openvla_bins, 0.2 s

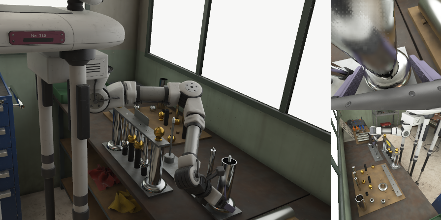R 201 326 1165, 59 50 63, 53 35 -77, 98. Base. Camera 1563, 9 -93 -36

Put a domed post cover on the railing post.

127 137 132 128 128 128 213 128 128 128
